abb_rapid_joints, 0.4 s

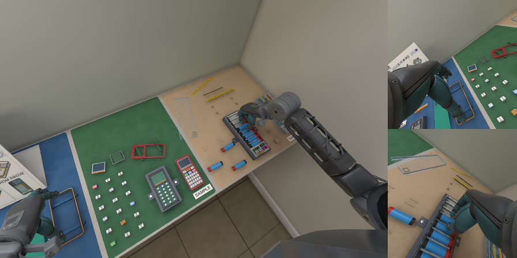R joints -23 29 11 121 27 -70 8, 381 -374 871, -15 0 -99, 99 -2 -15, 10, tips 15 30 125, 16 65 126, 6 45 63, -10 43 55. L joints -31 46 9 142 26 -71 32, 367 312 980, 0 1 -100, -100 0 0, 96, tips 15 12 123, 21 -106 124, 4 -106 125, -13 -107 122. Torso joints 452. Base. Camera 184 50 1499, 39 -30 -87, -51 -86 7
T_ROB_R: MoveAbsJ [-23.5,28.6,10.7,120.7,27.1,-70.2,7.6], vmax, fine, tool0;
T_ROB_R: g_MoveTo 9.8;
T_ROB_R: Set_thumb [15.0,29.9,124.7];
T_ROB_R: Set_index [16.0,64.6,125.5];
T_ROB_R: Set_middle [6.3,44.9,62.8];
T_ROB_R: Set_ring [-9.9,43.2,55.3];
T_ROB_L: MoveAbsJ [-30.7,46.2,9.1,141.9,25.9,-70.7,31.9], vmax, fine, tool0;
T_ROB_L: g_MoveTo 96.0;
T_ROB_L: Set_thumb [15.0,12.0,123.1];
T_ROB_L: Set_index [21.1,-105.6,124.2];
T_ROB_L: Set_middle [4.0,-106.2,125.3];
T_ROB_L: Set_ring [-12.6,-106.9,121.5];
Set_torso [452.0];
Set_base [0.0,0.0,0.0];

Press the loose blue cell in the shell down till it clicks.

T_ROB_R: MoveAbsJ [-25.8,28.1,11.9,122.1,27.2,-66.7,6.4], vmax, fine, tool0;
T_ROB_R: g_MoveTo 9.0;
T_ROB_R: Set_thumb [15.2,29.5,124.7];
T_ROB_R: Set_index [15.0,64.3,125.5];
T_ROB_R: Set_middle [6.3,42.6,70.0];
T_ROB_R: Set_ring [-9.8,40.1,64.6];
T_ROB_L: MoveAbsJ [-30.8,46.2,9.1,141.9,25.8,-70.7,31.9], vmax, fine, tool0;
Set_base [0.0,-0.2,0.0];
